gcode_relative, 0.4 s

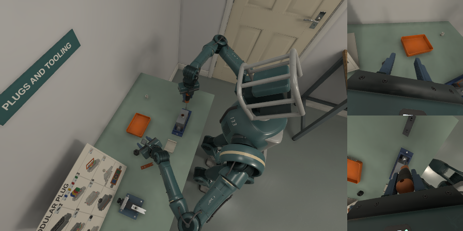R 378 -127 208, -1 -1 -100, -81 -59 2, 33. L 535 196 123, 71 -41 -57, -49 -87 1, 50. Base. Camera 257 521 1096, 15 -48 -86, -94 -33 2

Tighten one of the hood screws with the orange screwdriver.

T1 G91 G1 X0.0 Y0.1 Z0.4 A0.1 B-0.1 C45.1 S0.0
T2 G91 G1 X0.0 Y0.0 Z0.0 A0.0 B0.0 C0.0 S50.6
